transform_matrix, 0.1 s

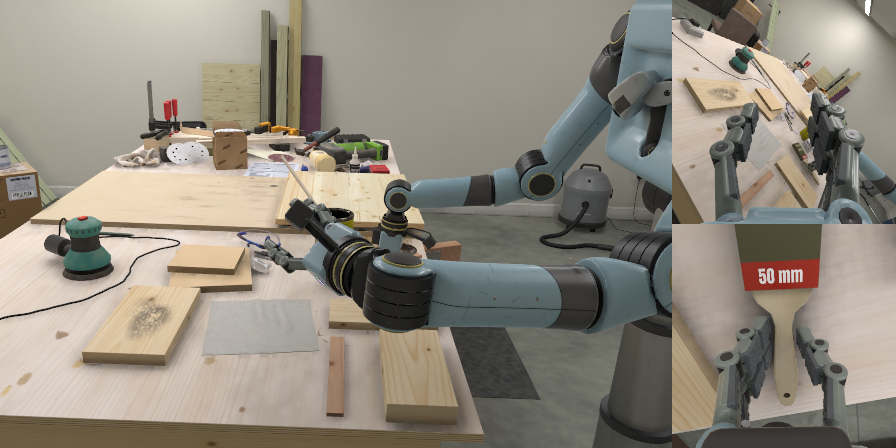R 486 -372 21, 8 -2 -100, -21 -98 0, 25. L 673 254 381, 58 -82 -2, -62 -45 65, 50. Camera 605 1017 660, 1 -94 -33, -100 -2 3
right matrix: 0.974 -0.212 0.085 0.486 -0.211 -0.977 -0.020 -0.372 0.087 0.002 -0.996 0.021; gripper: 0.025
left matrix: 0.537 -0.617 0.575 0.673 0.361 -0.448 -0.818 0.254 0.763 0.646 -0.018 0.381; gripper: 0.050

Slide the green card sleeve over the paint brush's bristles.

right matrix: 0.974 -0.210 0.090 0.487 -0.209 -0.978 -0.022 -0.372 0.092 0.002 -0.996 0.013; gripper: 0.009
left matrix: 0.537 -0.618 0.575 0.673 0.361 -0.448 -0.818 0.254 0.763 0.646 -0.018 0.381
